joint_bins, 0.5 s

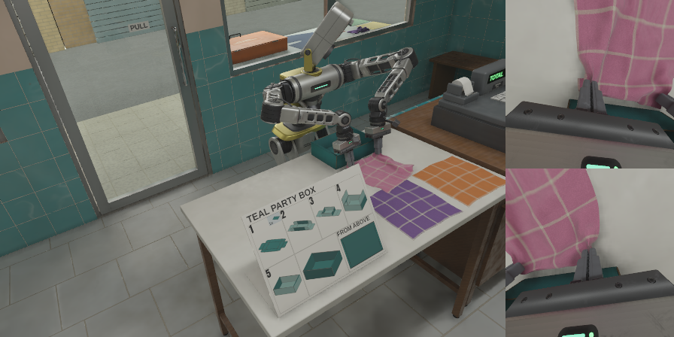R joints 103 37 -111 111 -95 66 75, 446 -109 875, 21 9 -97, 1 -100 -9, 2. L joints 111 23 -120 107 91 -57 84, 443 54 874, 22 -9 -97, 1 -100 9, 2. Torso joints 348. Base. Camera 1422 -1055 1732, -76 37 -54, 50 86 -10

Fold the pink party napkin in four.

128 129 127 134 125 128 133 70 128 128 128 133 126 127 133 69 128 128 128 128
